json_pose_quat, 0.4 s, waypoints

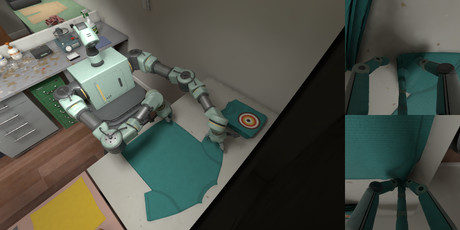R 361 170 35, 0 32 -95, -87 47 16, 0, tips 0 -12 146, 3 3 148, -6 1 149. L 672 252 26, 0 24 -97, 86 -49 -12, 64, tips 0 40 146, 35 -20 147, -35 -20 147. Base. Camera 896 -237 901, -48 39 -78, 69 72 -6
{"right": {"position": [0.361, 0.170, 0.035], "rotation": [0.083, -0.493, 0.854, 0.142], "gripper": 0.000, "thumb": [0.000, -0.012, 0.146], "index": [0.003, 0.003, 0.148], "middle": [-0.006, 0.001, 0.149]}, "left": {"position": [0.672, 0.252, 0.026], "rotation": [0.105, -0.861, -0.495, -0.061], "gripper": 0.064, "thumb": [0.000, 0.040, 0.146], "index": [0.035, -0.020, 0.147], "middle": [-0.035, -0.020, 0.147]}, "base": [0.000, 0.000, 0.000]}

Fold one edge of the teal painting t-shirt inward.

{"right": {"gripper": 0.051, "thumb": [0.000, 0.019, 0.125], "index": [-0.036, -0.020, 0.106], "middle": [0.036, -0.021, 0.105]}, "left": {"position": [0.672, 0.252, 0.017], "thumb": [0.000, 0.039, 0.146]}}
